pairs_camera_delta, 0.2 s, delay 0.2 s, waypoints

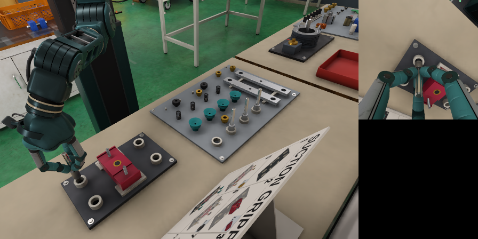R -252 105 532, 6 75 66, 68 -51 53, 5, tips 0 -10 152, 10 6 152, -9 5 152. Base. Camera 1350, -6 -75 -66

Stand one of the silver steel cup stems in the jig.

position x=+0 y=+0 z=-1 rotation rx=-0.1 ry=+0.0 rz=+0.0 grip=-5 thumb thumb_x=+0 thumb_y=+8 thumb_z=-4 index index_x=-11 index_y=-6 index_z=-6 middle middle_x=+11 middle_y=-7 middle_z=-7 | base forward=+0 left=+0 turn_left=+0.1
